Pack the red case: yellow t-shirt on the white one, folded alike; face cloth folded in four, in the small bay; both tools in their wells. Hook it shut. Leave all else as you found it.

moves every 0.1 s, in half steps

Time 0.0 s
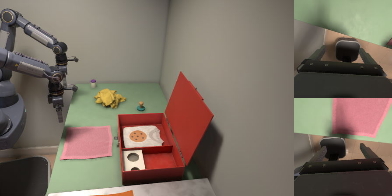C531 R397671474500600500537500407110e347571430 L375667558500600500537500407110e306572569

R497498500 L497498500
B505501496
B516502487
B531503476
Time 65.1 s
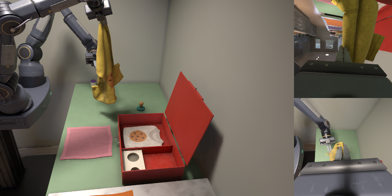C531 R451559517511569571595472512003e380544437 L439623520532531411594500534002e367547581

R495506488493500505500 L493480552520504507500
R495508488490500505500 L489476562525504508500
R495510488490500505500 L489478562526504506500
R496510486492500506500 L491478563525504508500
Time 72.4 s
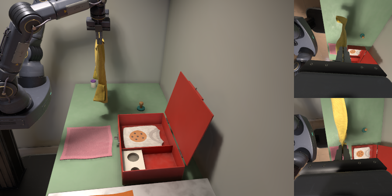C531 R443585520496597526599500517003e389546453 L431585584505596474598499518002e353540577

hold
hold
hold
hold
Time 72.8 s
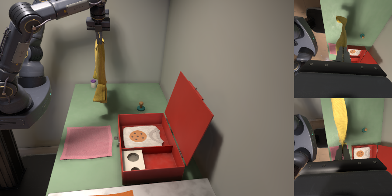C531 R443585520496597526599500517003e389546453 L431585584505596474598499518002e353540577

R496498499 L497498497
R493498496 L494498495 B502501500
R489498491 L491498492 B504503500
R486500488 L488498490 B507504500
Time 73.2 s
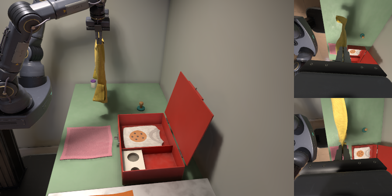C531 R442585520496597526599500517003e388546453 L431585583505596474598499518002e353540578

R483500489 L483500489 B508505500
R482498484 L480498483 B510506500
R477498481 L477498481 B511507500
R476498479 L477498481 B512507500
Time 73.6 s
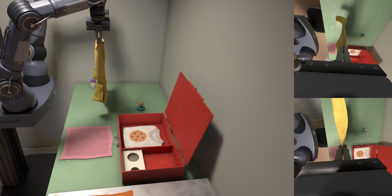C531 R442585520496597526599500517003e388544452 L431585583505596474598499518002e352539581

R476500479499500502500 L474498481 B513507500
R476498479 L473498479 B513508500
R477498481 L476498479 B513508500
R474498481 L474498481 B512508500
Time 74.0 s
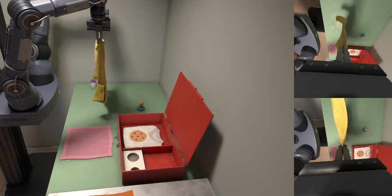C531 R442585520495597525599500517003e389542453 L431585583505596474598499518002e351538586

R476498482 L477498481 B511507500
R480498483 L480498483 B510506500
R483498486 L483498486 B509505500
R485500487 L486498488 B507504500
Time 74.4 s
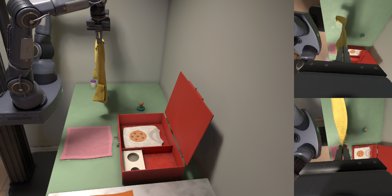C531 R442585520495597525599500517003e388541453 L431585584505596474598499518002e350537591

R489498491 L489498491 B505503500
R492498494 L492498494500502500500
hold
hold
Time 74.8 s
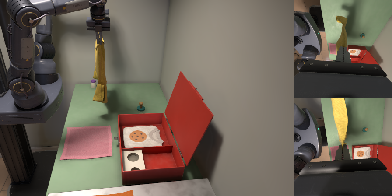C531 R442585520495597525599500517003e388541453 L431585583505596474599499517002e351537592

hold
L497500500
hold
hold
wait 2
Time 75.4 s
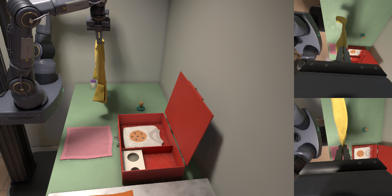C531 R442585520495597525599500517003e388541453 L431585584505596474599500517002e350537592

R475510495496500499500 L474510496503500500500
R452520491491500498500 L451520495504500501500
R438524489491500498500 L439522495504500501500
R441524489491500498500 L441522495504500501500
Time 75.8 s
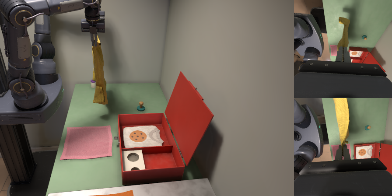C531 R436588519496598521599500517003e383539450 L425588583505597476599499517002e342538595

R444526489490500499500 L443524493506500502500
R444524489490500499500 L444522494506500502500
R444524489488500498500 L441522495507500501500
R444522489490500497500 L441522495
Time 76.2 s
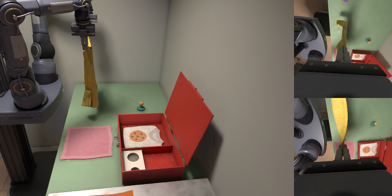C531 R424593517497599514599500517003e376538447 L413594582504598480598500517002e331541601

R442524490491500498500 L441524495506500502500
R442524490490500499500 L444524494506502502500
R444524489490500499500 L444522494506502502500
R447522489491500498500 L447520494504500501500
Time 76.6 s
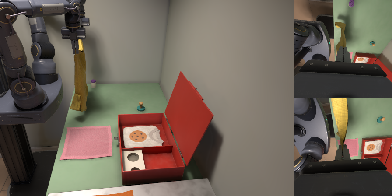C531 R412599515499600507599500517003e370538445 L401599581503599484599500517002e321545605

R467514493 L464512496
R487504497
R498500499499500502500
hold
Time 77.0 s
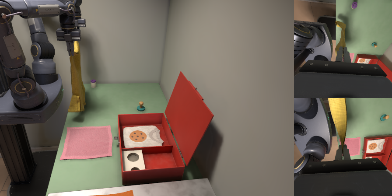C531 R406602514500600503599500517003e368538444 L395601581502599486599500517002e317547606

R500498500
hold
hold
hold
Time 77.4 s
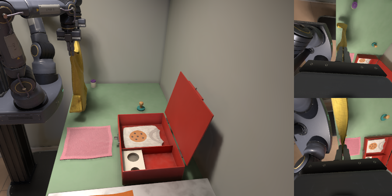C531 R407601514500600503599500517003e368538444 L395601581502599486599500517002e317547606

hold
hold
hold
hold
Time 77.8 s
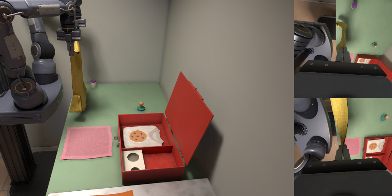C531 R407601514500600503599500517003e368538444 L395601581502599486599500517002e317547606

hold
hold
hold
hold
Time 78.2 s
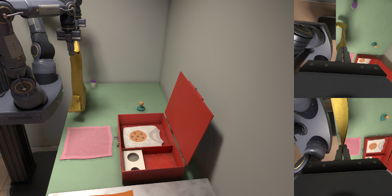C531 R407601514500600503599500517003e368538444 L395601581502599486599500517002e317547606

hold
hold
hold
hold
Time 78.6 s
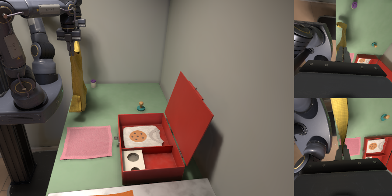C531 R407601514500600503599500517003e368538444 L395601581502599486599500517002e317547606

hold
hold
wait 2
R497502497 L496502499502500501500
R485510493499500507500 L484510500502502507500
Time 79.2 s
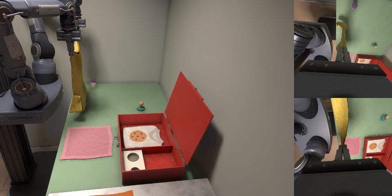C531 R406602513499600503599500517003e368538444 L395602581501599486599501517002e318547606

R472520487498500514500 L470520501501502514500
R466526481497498519500 L463526500502502520500
R472526484497498519500 L467526501502502520500
R494528492498500512500 L492526503
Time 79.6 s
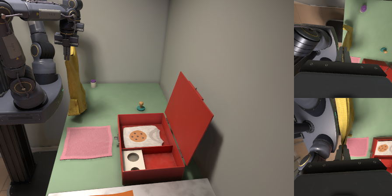C531 R400607510486599501598513517003e368538443 L388607581489599487598513515002e318546606

R518530500 L517530504
R530532505 L530532505
R532530506 L533530504
R533532504 L533530504
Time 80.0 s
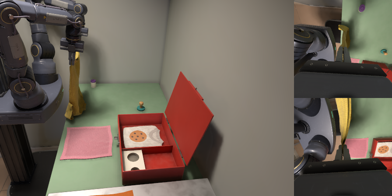C531 R407615512486599501598514517003e373538446 L395614582488598487598514515002e325543603

R533532504 L533532504
R536534504 L537534506500500500500
R542538507 L542538507
R546540508 L544540506
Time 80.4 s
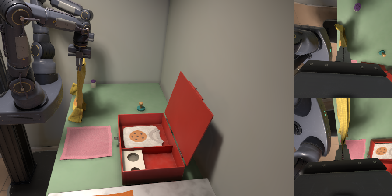C531 R416623513486599501597514517003e381539450 L403623584487598487598514515002e335539598

R546540508 L544540506
R544540506 L544540506
R540538505 L542538507
R526524504 L525524505
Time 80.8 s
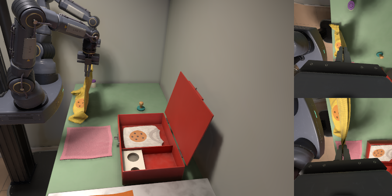C531 R425631515485599501597514517003e391541455 L413631585487598487598514515002e349538594

hold
L496498499
hold
hold
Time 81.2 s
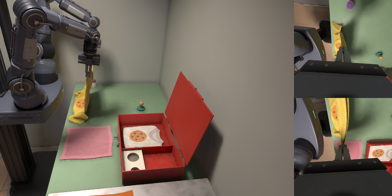C531 R425631515486599501598514517003e392542455 L413632586488598487598514515002e350538593

hold
R498500499 L498498499
R498500499
hold
